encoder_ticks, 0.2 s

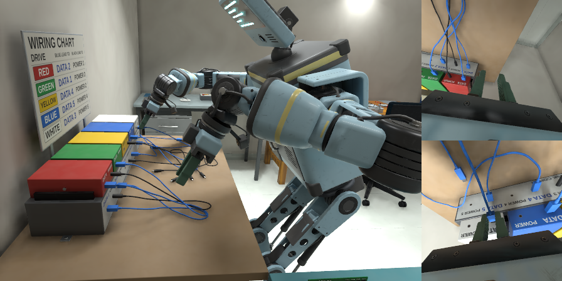R joints 111 45 -85 101 60 -75 59, 620 -227 932, 50 0 -87, 0 100 0, 16. L joints 103 87 -66 131 75 -78 45, 451 391 1003, 49 1 -87, 0 100 1, 28. Torso joints 404. Base. Camera 458 948 1288, -11 -93 -34, -99 10 5
3306,2555,1079,3197,2734,1191,2723,16,3218,3034,1302,3541,2904,1165,2565,28,404,0,0,2048

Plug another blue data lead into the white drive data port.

3305,2547,1080,3180,2735,1195,2714,0,3218,3033,1302,3540,2904,1165,2565,28,404,0,0,2048
